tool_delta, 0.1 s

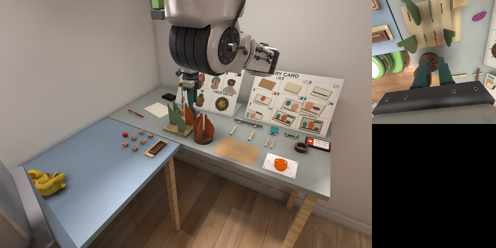R 15 469 917, 0 100 -1, 52 0 85, 23. Base. Camera 1452, -2 55 83, 100 4 0

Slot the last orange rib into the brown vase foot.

R524508503499501500500 B500500500
